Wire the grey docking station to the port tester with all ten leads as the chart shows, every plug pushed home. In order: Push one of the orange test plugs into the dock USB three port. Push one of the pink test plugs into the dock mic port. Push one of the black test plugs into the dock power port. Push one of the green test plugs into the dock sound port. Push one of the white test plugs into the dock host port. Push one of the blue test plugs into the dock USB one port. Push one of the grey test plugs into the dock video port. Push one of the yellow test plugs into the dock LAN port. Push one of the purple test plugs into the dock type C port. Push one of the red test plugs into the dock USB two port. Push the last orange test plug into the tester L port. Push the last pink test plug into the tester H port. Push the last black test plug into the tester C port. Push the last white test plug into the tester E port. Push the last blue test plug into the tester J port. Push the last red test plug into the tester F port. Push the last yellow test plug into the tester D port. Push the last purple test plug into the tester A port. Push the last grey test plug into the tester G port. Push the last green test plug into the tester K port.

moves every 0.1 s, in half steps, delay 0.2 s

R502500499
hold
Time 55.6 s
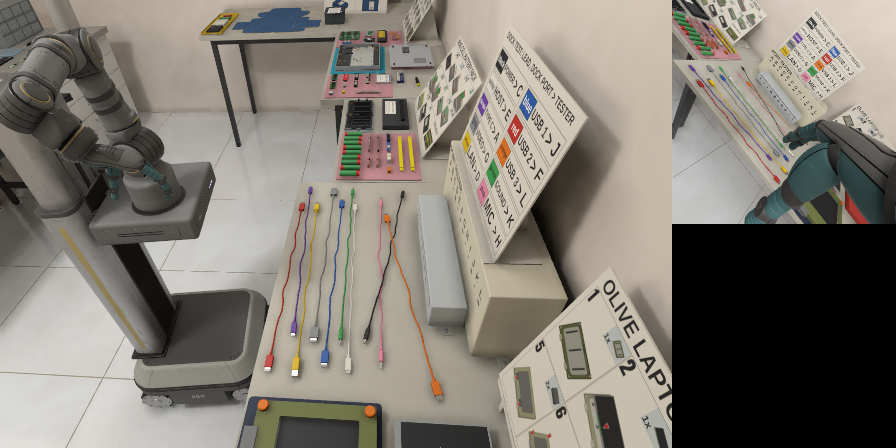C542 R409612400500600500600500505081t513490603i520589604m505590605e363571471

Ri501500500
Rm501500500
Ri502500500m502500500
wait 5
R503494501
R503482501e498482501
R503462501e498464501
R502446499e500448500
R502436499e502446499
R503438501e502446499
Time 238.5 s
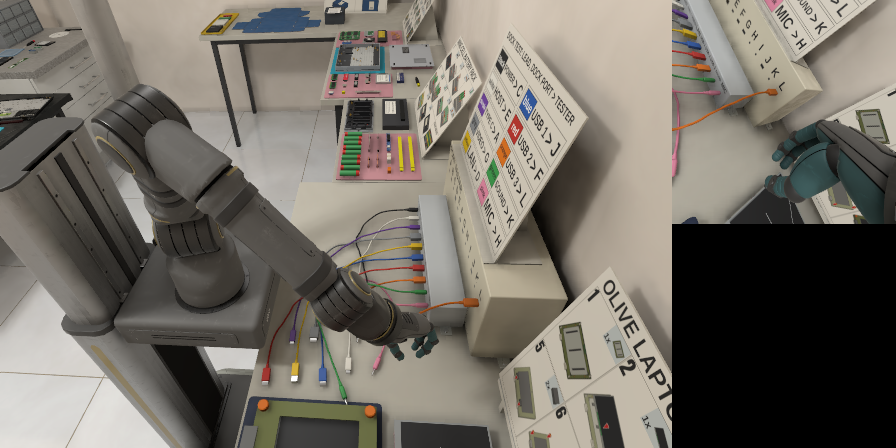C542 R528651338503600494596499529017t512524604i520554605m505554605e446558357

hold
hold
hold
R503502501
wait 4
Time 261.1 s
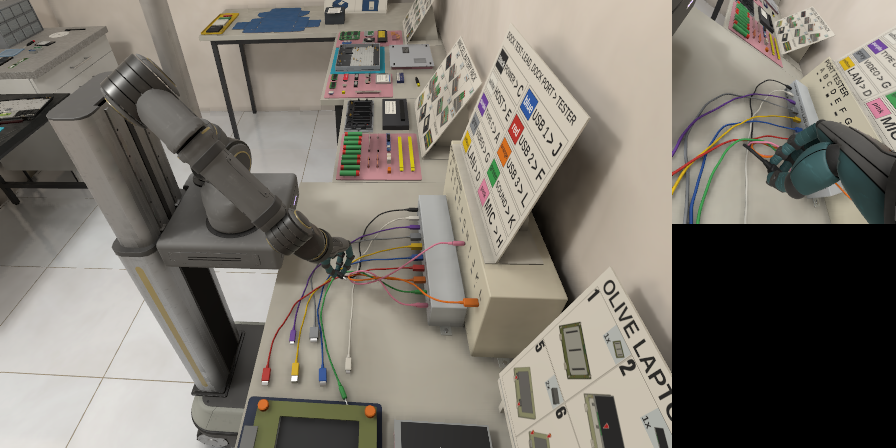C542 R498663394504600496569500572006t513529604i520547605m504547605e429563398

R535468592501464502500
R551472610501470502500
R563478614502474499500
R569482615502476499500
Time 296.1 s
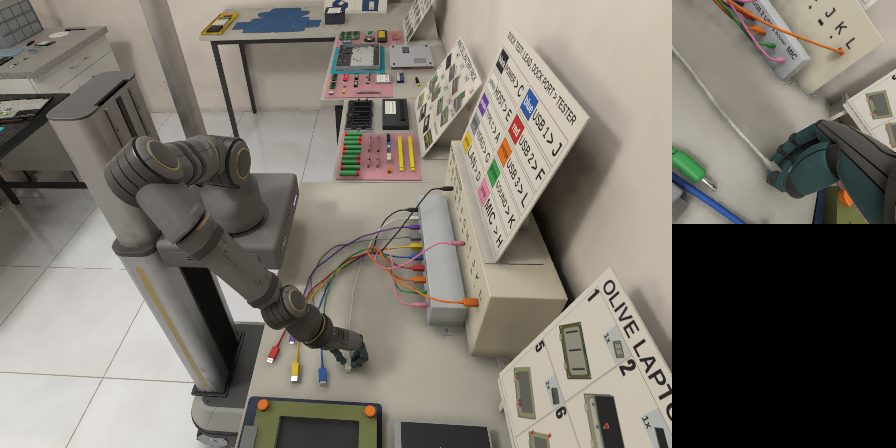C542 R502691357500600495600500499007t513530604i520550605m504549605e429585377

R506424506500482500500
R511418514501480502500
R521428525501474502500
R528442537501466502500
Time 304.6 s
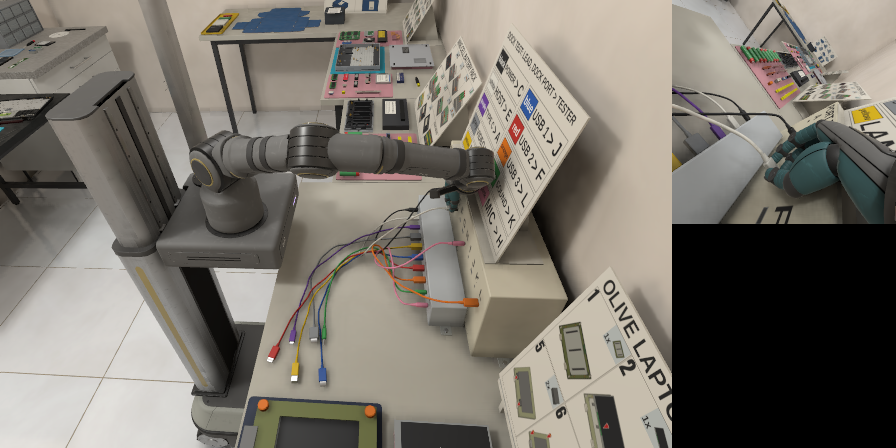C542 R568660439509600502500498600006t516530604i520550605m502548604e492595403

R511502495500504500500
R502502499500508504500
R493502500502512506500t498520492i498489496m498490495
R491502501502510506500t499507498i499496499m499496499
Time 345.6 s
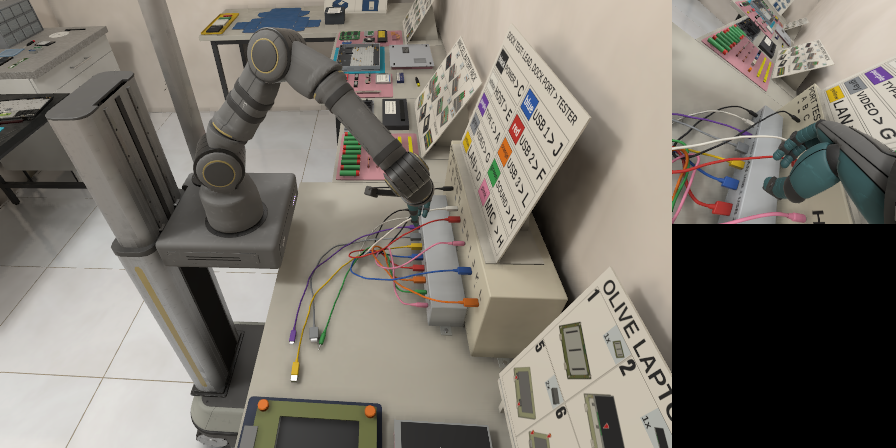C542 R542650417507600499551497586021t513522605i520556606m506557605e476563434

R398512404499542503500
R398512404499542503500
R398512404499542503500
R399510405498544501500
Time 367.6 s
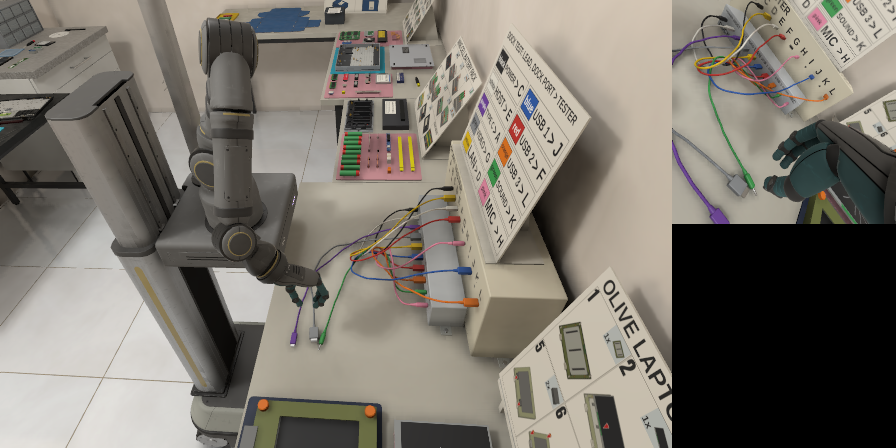C542 R480668374500600496600500500019t513523605i520555605m505555606e463558418

R470562498
R487534501500504500500
R496514500500502500500
R500502500
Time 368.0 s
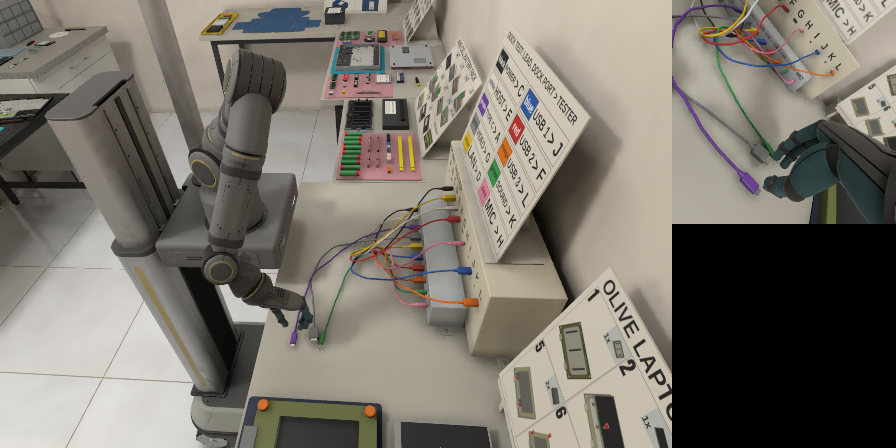C542 R474679372500600495600500494019t513523605i520555605m505555606e470566409

hold
hold
R501522502500502500500
R499546503
R499564503
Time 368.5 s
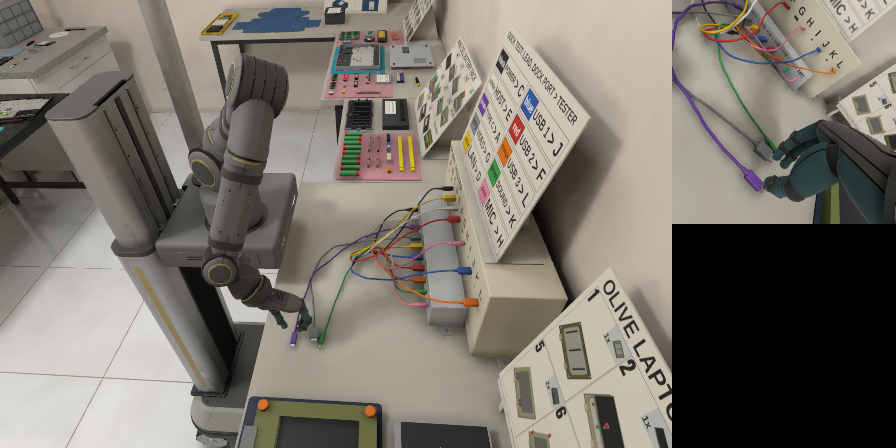C542 R473680372500600495600500493019t513523605i520555605m505555606e471567407

R498562501e533558460
R498542501e524542475
Re514522489
hold
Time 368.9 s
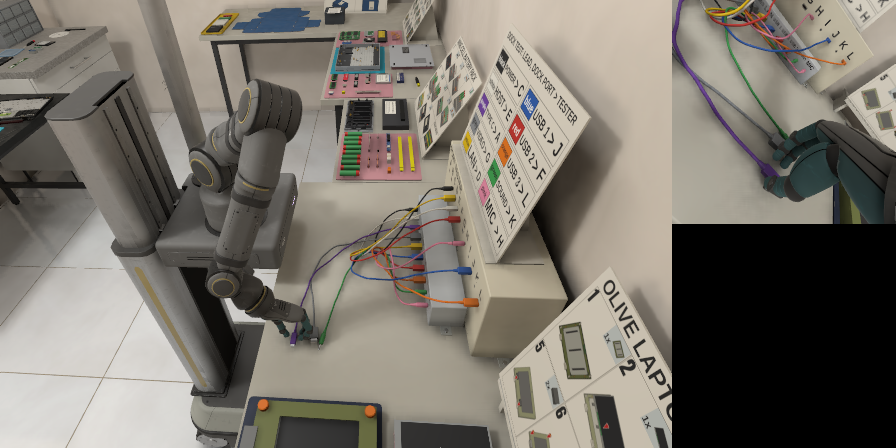C542 R473690372500600495600500492019t513523605i520555605m505555606e476575401

Rt500506500i500495500m500494500
hold
Rt500507500i500495500m500494500
Rt501508500i500494500m500494500
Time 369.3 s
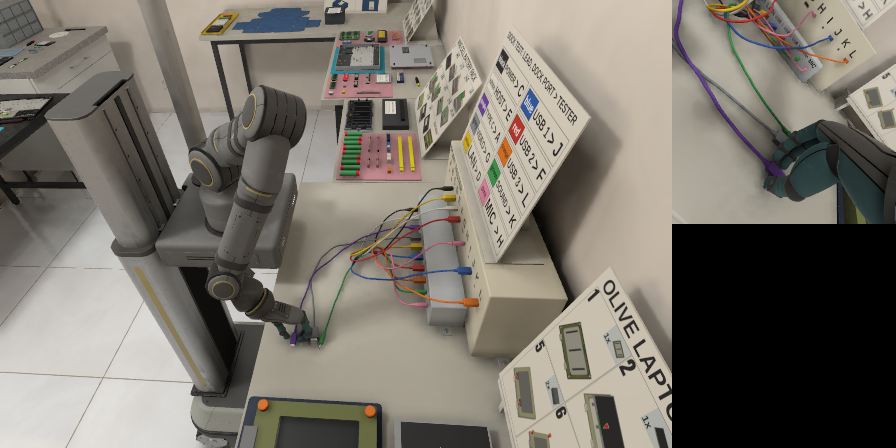C542 R473691373500600495600500492016t512524605i520554605m505553606e477577400

Rt501508499i500495500m500494500
Rt501504499i500494500m500499499
Rt501511497i499497499m500497498
Rt502520493i498494497m499493496
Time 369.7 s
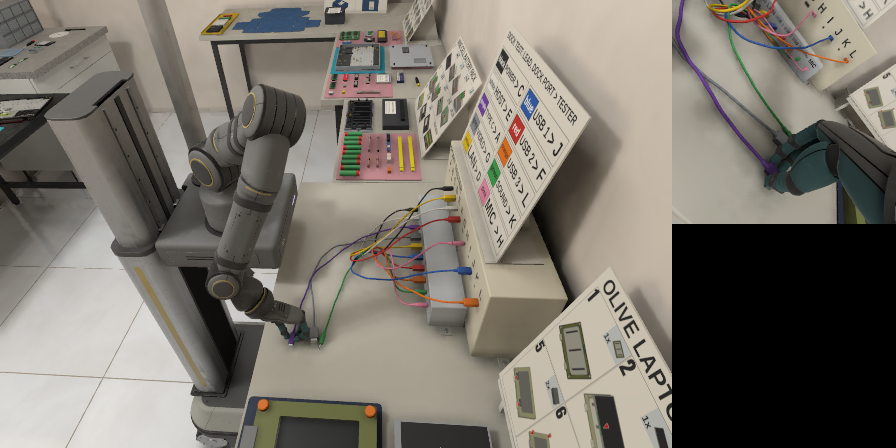C542 R473691373499600495600500492009t512526606i521548606m505547607e477577400

Rt503528490i497491496m499490495
Rt503527489i498491496m499489495
R504506500i498490496
hold
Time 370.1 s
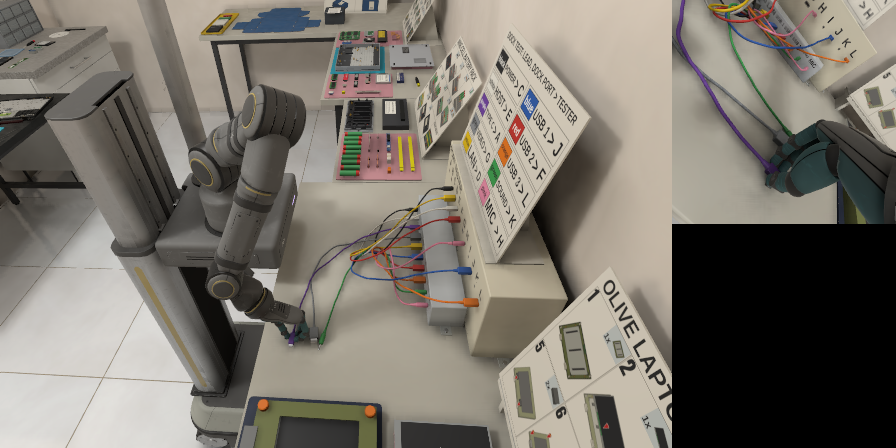C542 R473691373499600495600500492007t512528605i520548606m505547605e477577400

Rm499489494
hold
hold
R503480498500494500500
R506452498500488500500
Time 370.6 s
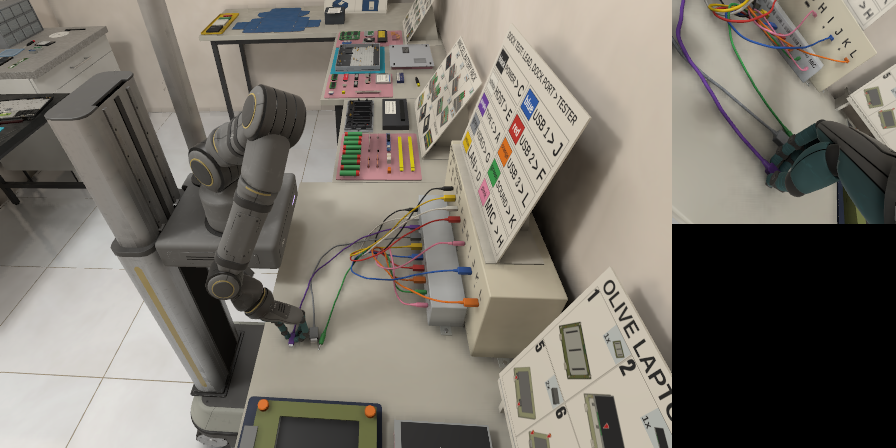C542 R473691373499600495600500492007t512528605i520548605m504547605e477577400

R509426499499484498500
R516418506499480498500
R531428518500474500500
R551442531500466500500
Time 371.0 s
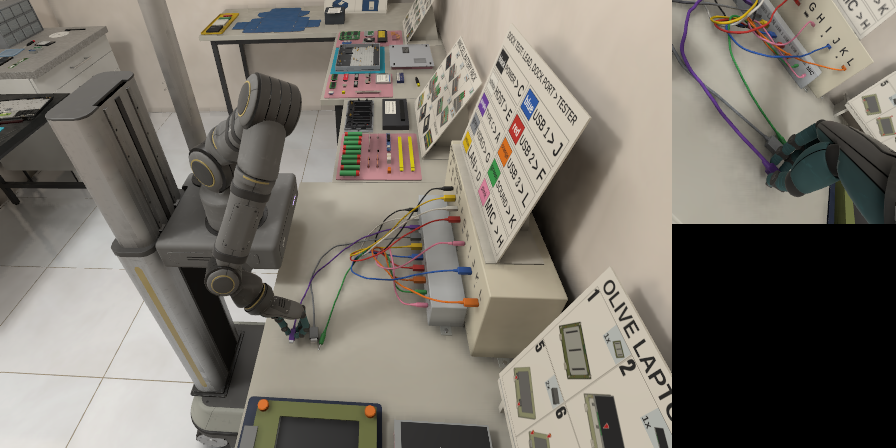C542 R474683372500600495600500499007t512528605i520548606m504547605e473569407

R573454551500460500500
R590458566500456500500
R596460579500454500500
R595460586500456500500
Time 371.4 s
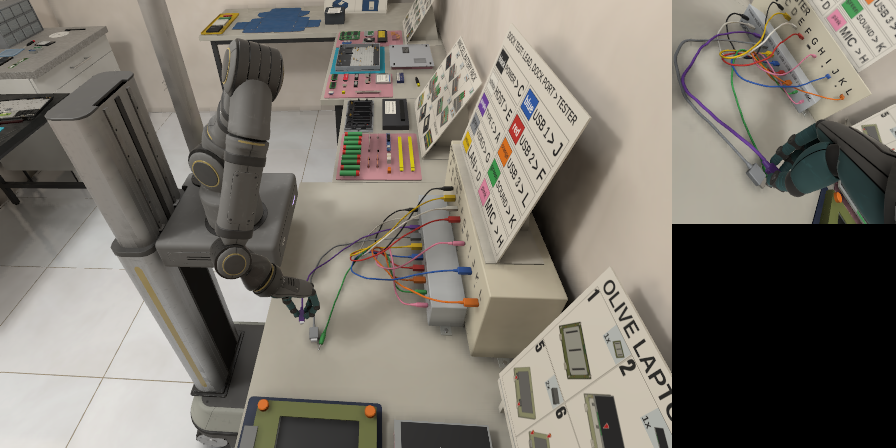C542 R481674377501600494599500515007t512528605i520548606m504547605e468562415

R589462595502456499500
R582462602502458499500
R575462606502456499500
R572460608500458500500
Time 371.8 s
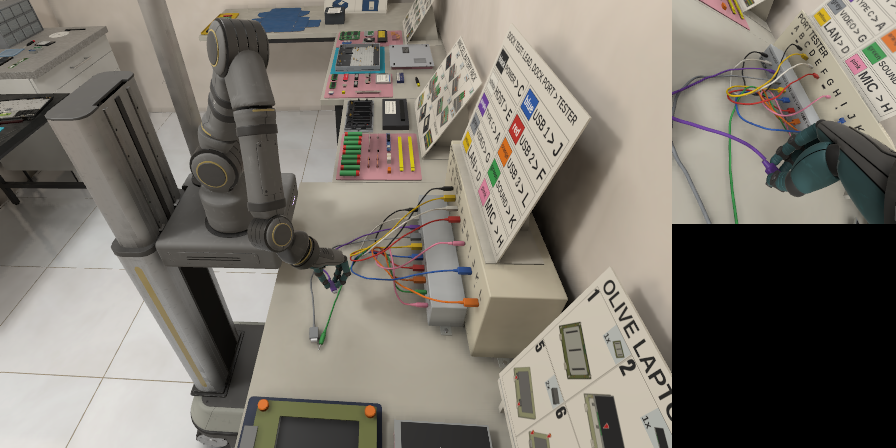C542 R497667391502600495591501541007t512528605i520548606m504547605e461557425

R576462603500456500500
R581464600500454500500t502525490i498489495
R583468596503454501500
R583474596503456501500
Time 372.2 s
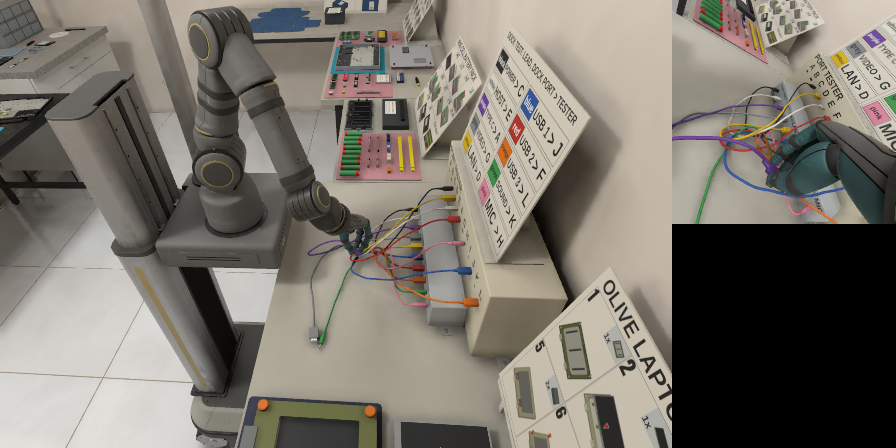C542 R510660410503600495578501563007t512528605i520548606m504547605e455554430

R581480600502460499500e544514536
R580484606502464499500
R577490610502466499500
R576494611502468499500
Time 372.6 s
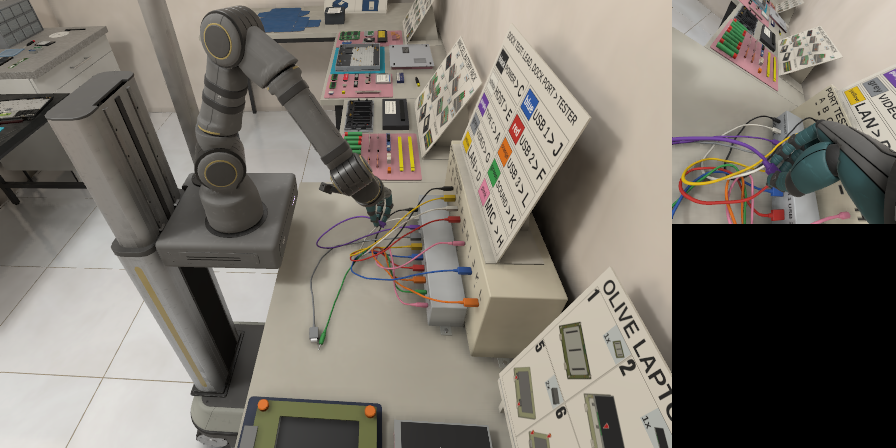C542 R526655429504600497556501583007t511528605i519548605m504547605e462556436

R574498612502466499500
R573500615502466499500
R573502615502466499500
R573502615502468499500
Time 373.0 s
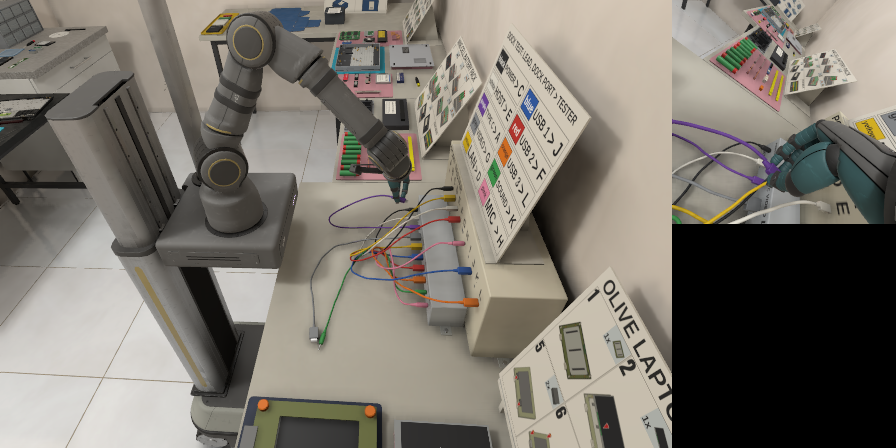C542 R537654446504600498541501591007t511528605i519548605m504547605e469560441

R571502611501468497500e555556545
R570504605501468497500
R565510587501474497500
R563516562502480499500
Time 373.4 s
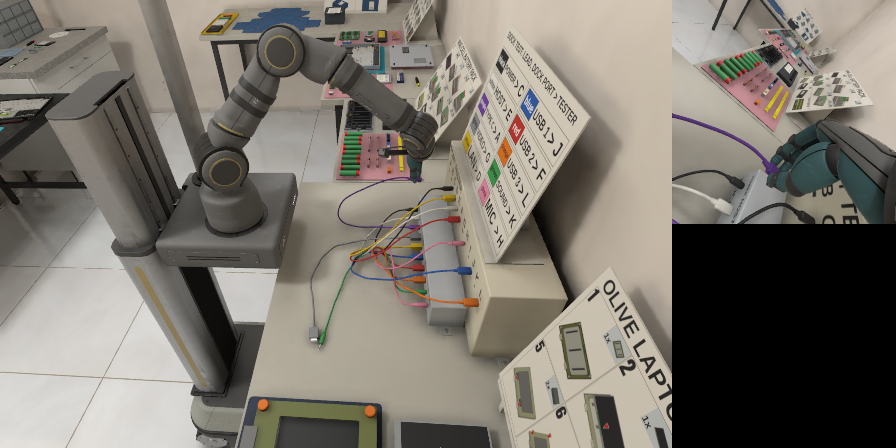C542 R550655466504600499522500598007t511528605i519548605m504547605e479568448

R561524532
R557528511
R539522499
hold
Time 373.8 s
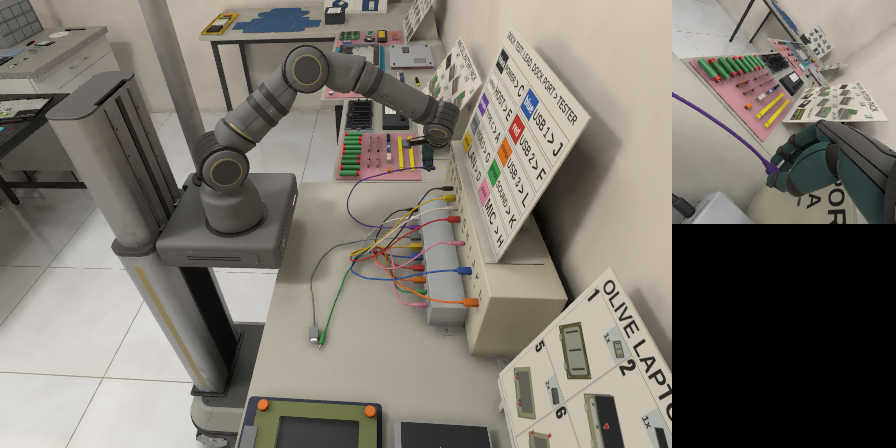C542 R561657479504600499508500600007t511528605i519548605m504547605e488579453

hold
hold
hold
hold
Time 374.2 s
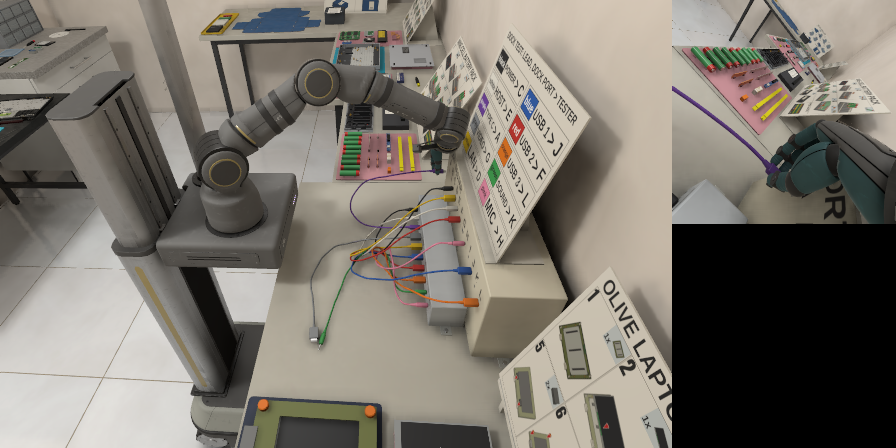C542 R566660479505600500508500600007t511528605i519548605m504547605e492585452

hold
hold
R498498497
hold
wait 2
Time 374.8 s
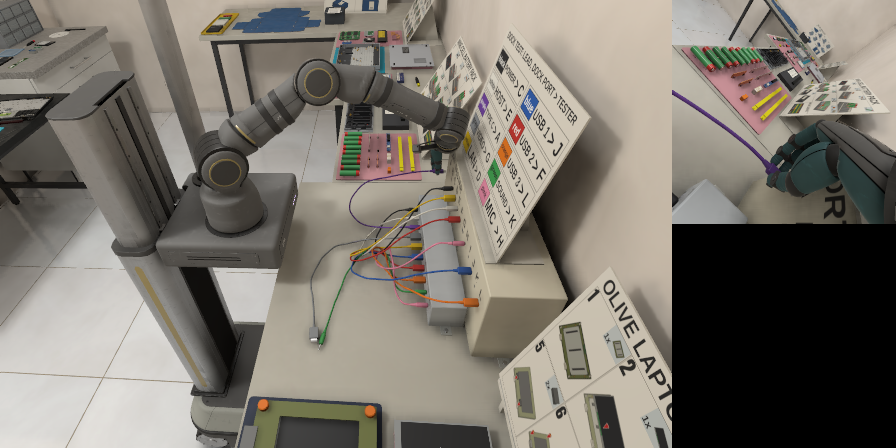C542 R566660479505600500508500600007t511528605i519548605m504547605e492585452

R504500500502486499500
R509500499503474498500t501524490
R513500499503476498500
R515498498
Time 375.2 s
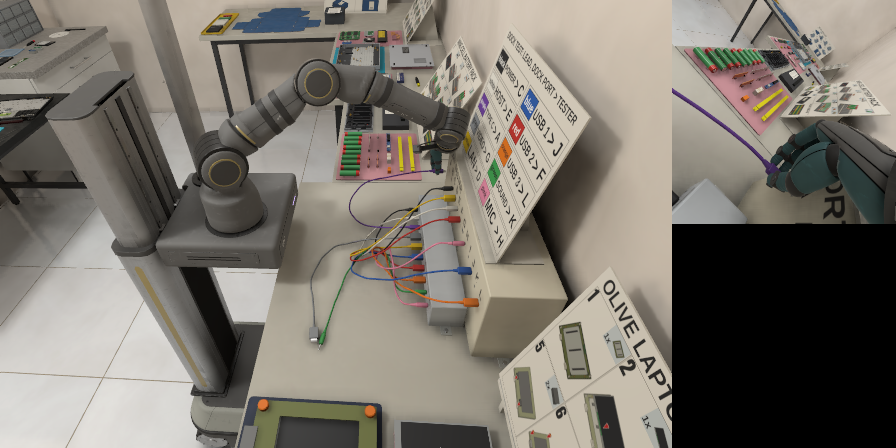C542 R566660479505600500504499600007t511528605i519548605m504547605e492585452

R514498496
R511498495
R507498493
R505500490500504500500
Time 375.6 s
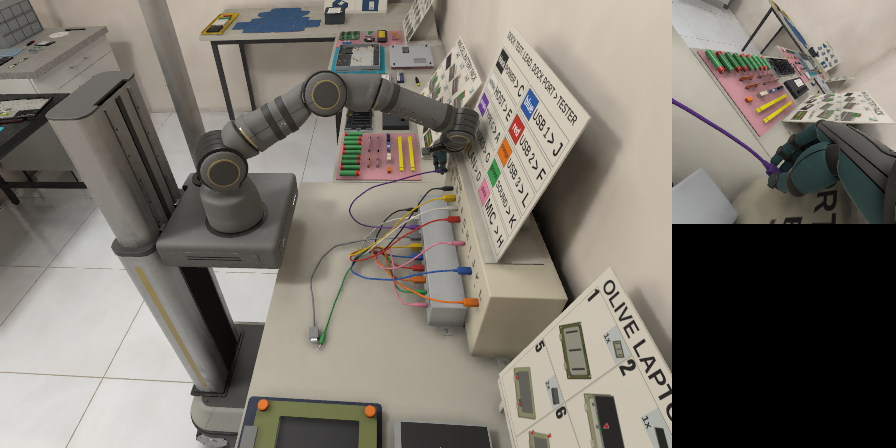C542 R568660479506600502496498600007t510528605i519547605m504548606e495590450

R507500493500508500500
R509500499500510500500
R508500502501512497500t504523491m501486493
R510502501501512497500
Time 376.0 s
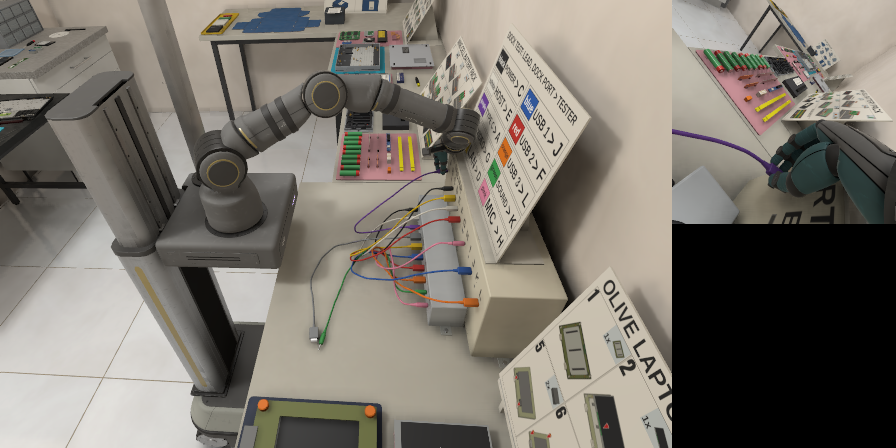C542 R569660478505600502498498600007t510529605i519547605m504549606e495590450

hold
Rm496488495
hold
R506500498
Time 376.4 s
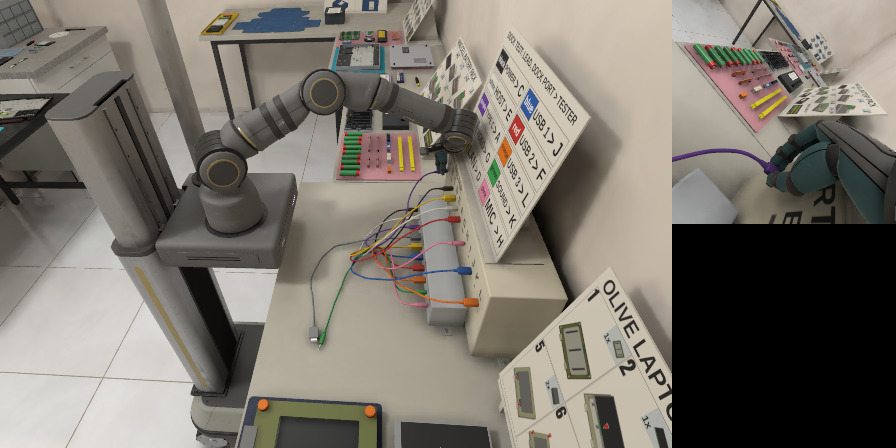C542 R569660479506600502504498600007t512528605i520547605m509548606e495589450

Rm498487493
hold
Rt502526489i498489495m500486492
R509500499499500498500t502527488i498488495m501485492
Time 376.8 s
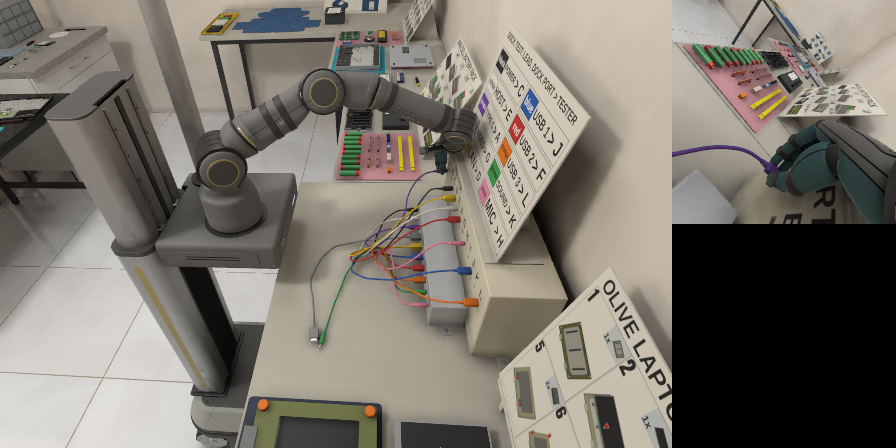C542 R569660479506600502504498600007t512528605i519547605m504548606e495589450

R510502501500498496500
Rt501528488m498486493
R510504501
R512502500
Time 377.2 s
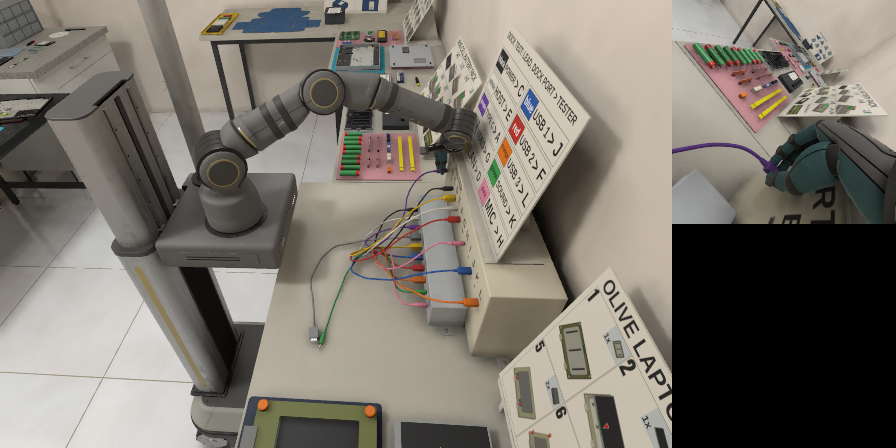C542 R569660479507600502503498600007t513528605i520547605m506548606e495589450

R512502500499500498500i497487494m503486492
R512498497
Rt496527488i497485494m502487493
R508496495501500497500t494527488m499489494
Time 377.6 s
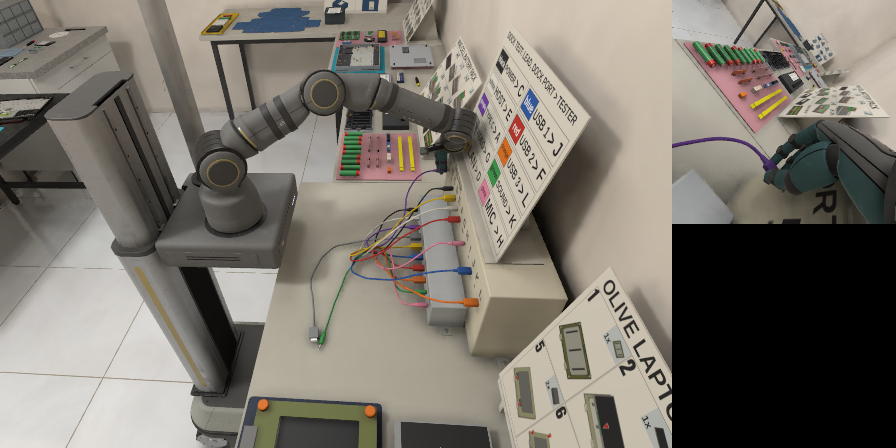C542 R570660480508600502502498600006t517529605i519548605m506546605e495590451

R507496493
R509498492
R509500492t493528487i499487494m496489494
R508502495
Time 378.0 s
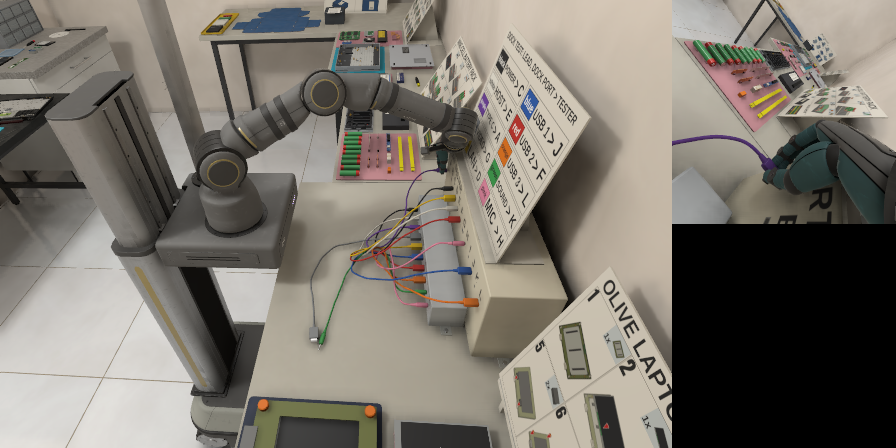C542 R570660480509600502501498600006t517528605i518548605m508547605e495590450

hold
R509502499t498527488m499486492
R509502499
hold
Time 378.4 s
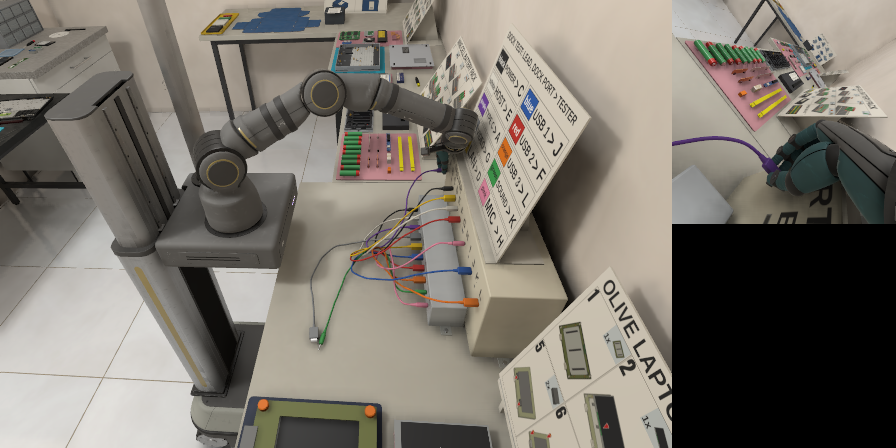C542 R570660479509600502502498600006t512529605i519548605m504548606e495590450

hold
hold
R483494499t497524490i499489496m501488494
R456486502500498500500t496522491i499490496
R425478505t497521492i499491497m500490495e447422517
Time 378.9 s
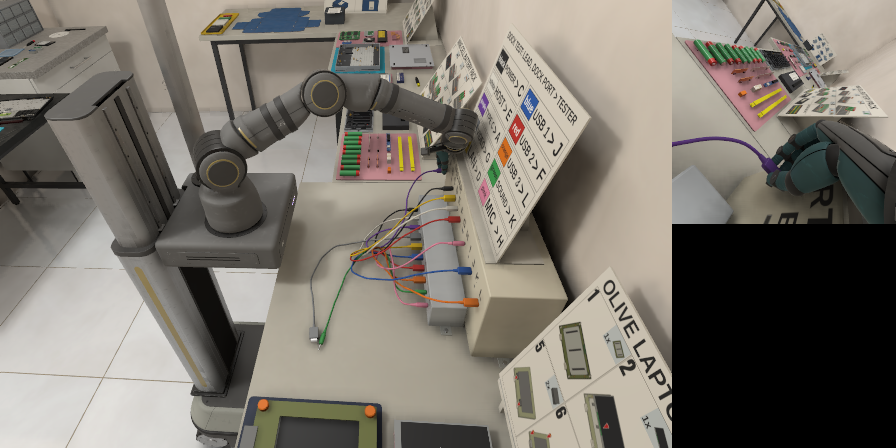C542 R570660479509600502502498600006t512529605i519548605m504548605e495590450

R406472508t501519493i499494498m498489495e436416515
R397478509498496501500t505518494i499496499e431420511
R393492511499494503500m499486494e434432504
R390516518498490504500t506517495i499496498
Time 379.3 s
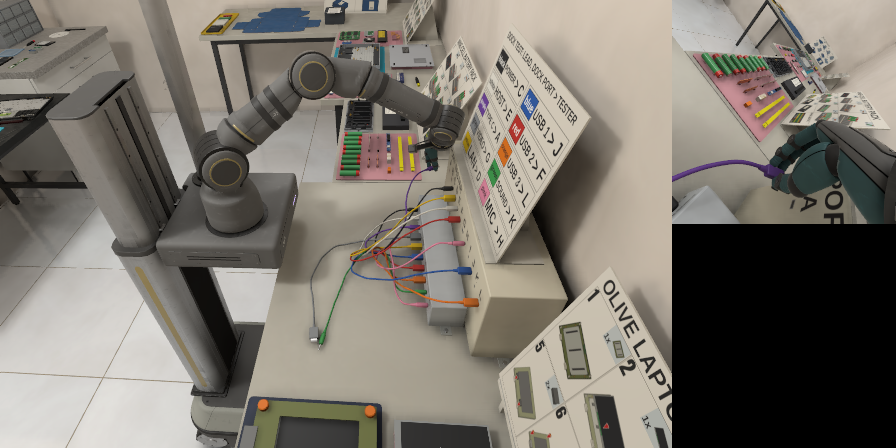C542 R561657480509600502501498600006t505529604i520545604m506550606e488579452

R391536522497486507500
R397554525497484507500t505517495
R410564522497484507500
R434570516498488504500
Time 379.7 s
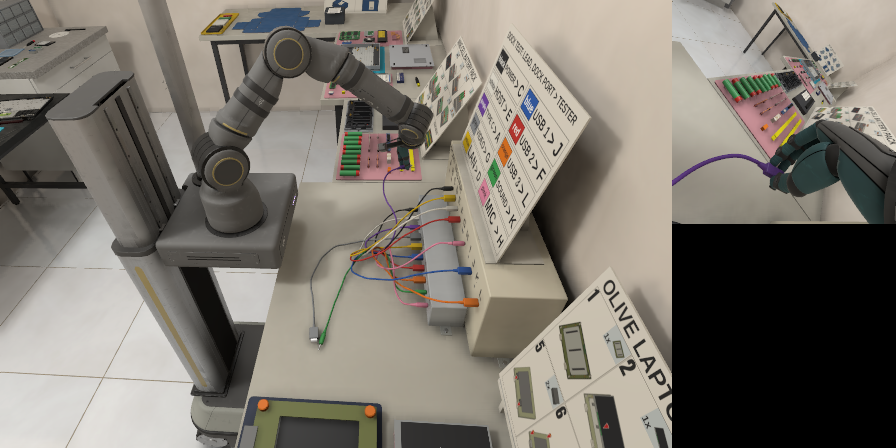C542 R542659483508600501496499600007t507528605i520546605m506549606e478569453

R456570509
R477570505t504518494m499489494
R488572500
R494572499e534540516
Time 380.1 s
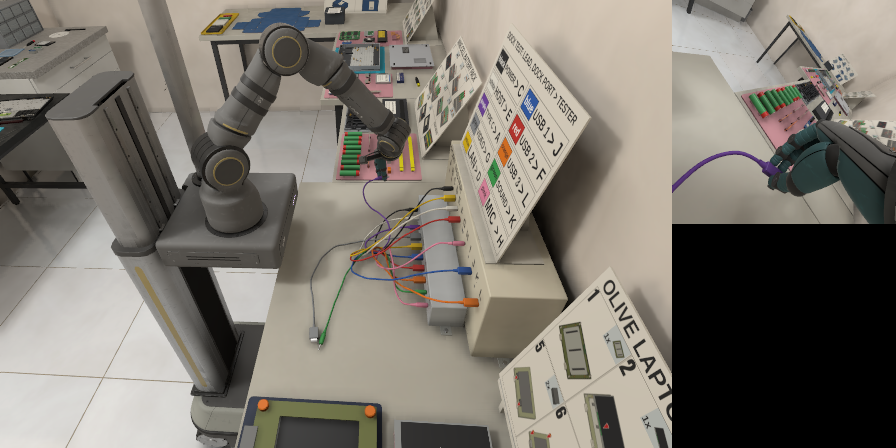C542 R529670487506600500488500599007t509528605i520546605m506549606e477569454

R499572498
R500568500
R501560497
R501540497t504519494
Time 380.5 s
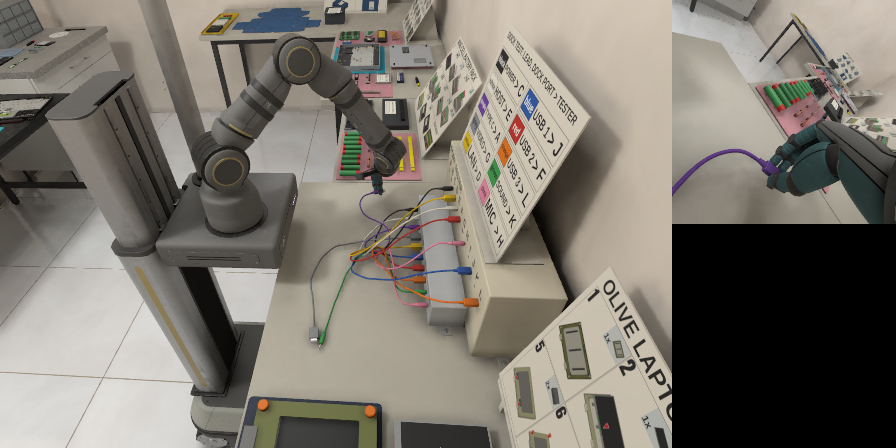C542 R528683487505600500488500599007t510528605i520547605m506548606e483575457

R501520497
hold
hold
Rt503514495i499495498m499492496
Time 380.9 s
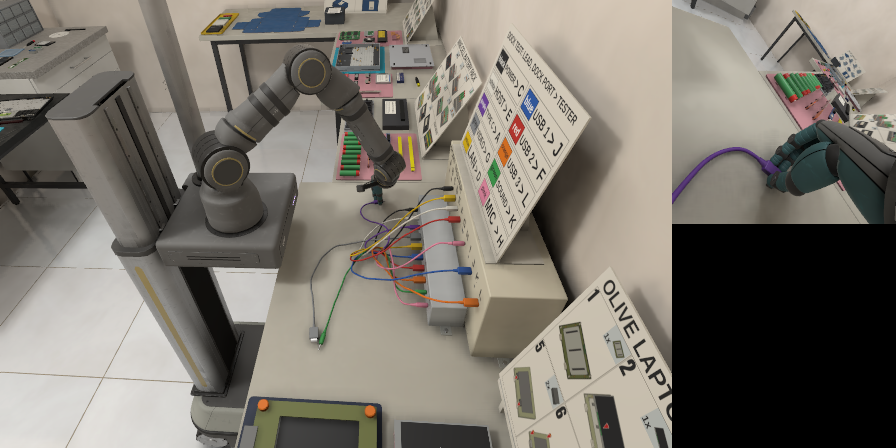C542 R528691487505600500488500599007t511528605i520547605m506548606e487580457

Rt501505499i500498500m500497499
Rt500499500i500501500m500501500
Rt500499500i500501500m500501500
Rt500498500i500502500m500501500
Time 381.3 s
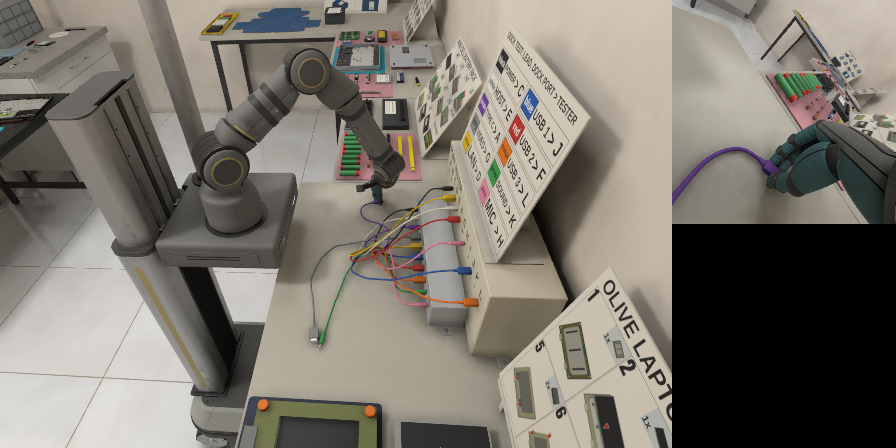C542 R528691487505600500488500599008t511527605i520548605m506549606e487580457

Rt500497500i500502500m500502500
Rt501493500i500506500m500505499
Rt502491500i500508500m500508499
Rt502492499
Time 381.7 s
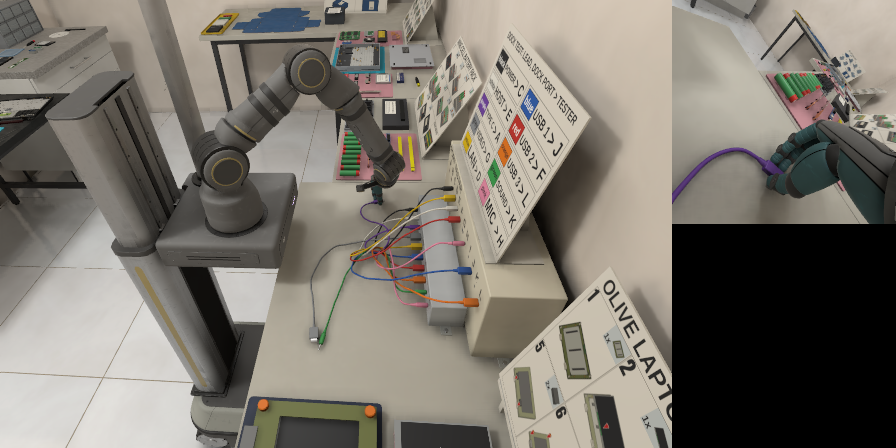C542 R528691487505600500488500599012t511526605i520550605m506551606e487580457

Rt503494499i500505500m500503500
hold
Rt501501500i500504501m500499500
Rt499503501
